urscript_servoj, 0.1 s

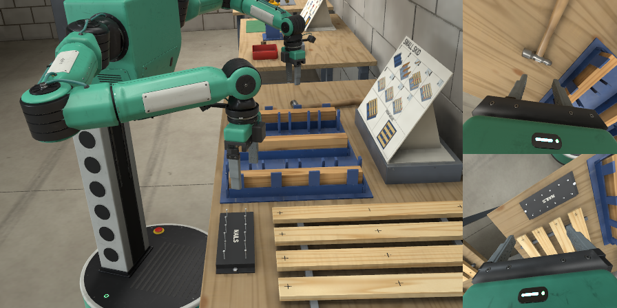R joints 78 69 -76 102 -94 94 -147, 556 -432 234, 0 0 -100, 0 100 0, 110. L joints 72 84 -86 115 82 -77 -107, 450 475 139, 0 -1 -100, 66 -75 1, 54. Torso joints 648. Base. Camera 874 -1326 749, -32 83 -45, 94 33 -6
servoj([1.3688, 1.1961, -1.3285, 1.7796, -1.6327, 1.6408, -2.5691]) # right
rq_move(0) # right
servoj([1.2542, 1.4712, -1.5096, 1.9989, 1.4387, -1.3437, -1.8758]) # left
rq_move(130) # left
set_torso([0.648])
set_base([0.000, 0.000, 0.0000])

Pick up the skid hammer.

servoj([1.2487, 1.4807, -1.5033, 1.9825, 1.4468, -1.3430, -2.0598]) # left
set_base([0.000, 0.000, -0.0003])
